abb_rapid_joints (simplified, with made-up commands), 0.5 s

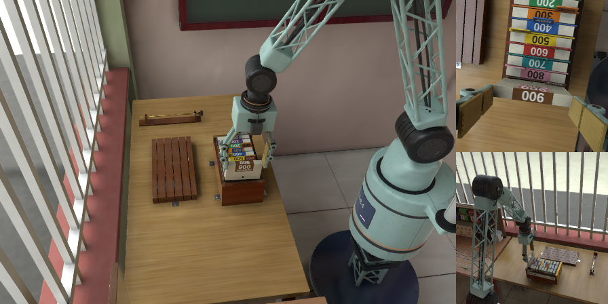R joints 6 19 130 1 27 83, 587 -59 201, 7 0 -100, -100 0 -7, 120. Torso joints 91. Base. Camera 798 876 1156, -12 -71 -69, -99 14 2
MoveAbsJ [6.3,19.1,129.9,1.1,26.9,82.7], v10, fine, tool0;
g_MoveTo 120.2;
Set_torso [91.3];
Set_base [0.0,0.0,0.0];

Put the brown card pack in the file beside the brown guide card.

MoveAbsJ [6.1,21.6,131.2,0.4,23.6,83.4], v80, fine, tool0;
g_MoveTo 116.9;
Set_base [0.0,0.2,0.0];
